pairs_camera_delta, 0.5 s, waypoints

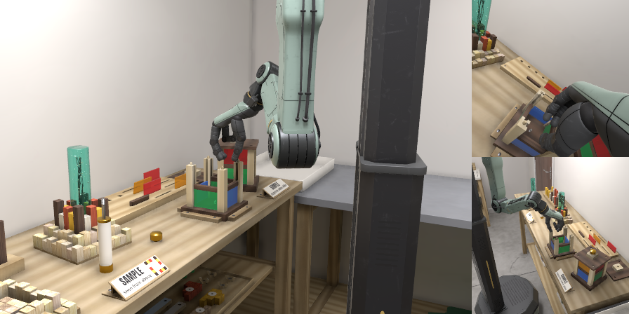R -23 -6 1468, -2 97 23, -89 -12 45, 23, tips 20 35 149, 31 77 150, 8 77 150, -13 48 79. Base. Camera 467, 1 -98 -21

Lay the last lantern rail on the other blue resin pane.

position x=-97 y=-14 z=+7 rotation rx=-0.3 ry=-0.1 rz=+0.0 grip=+1 thumb thumb_x=+0 thumb_y=+0 thumb_z=+0 index index_x=+0 index_y=+0 index_z=+0 middle middle_x=+0 middle_y=+0 middle_z=+0 ring ring_x=+0 ring_y=+1 ring_z=+0 | base forward=+0 left=+0 turn_left=+0.0
